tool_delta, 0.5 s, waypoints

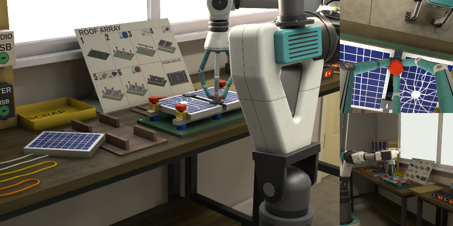R 143 453 1686, 0 100 0, -91 0 -41, 29, tips 0 -21 200, 17 10 200, -19 11 200. Base. Camera 525, 0 29 96, 100 0 0

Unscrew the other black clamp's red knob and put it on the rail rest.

R500500500500500360481t500520493i478484490m524486490 B499500500
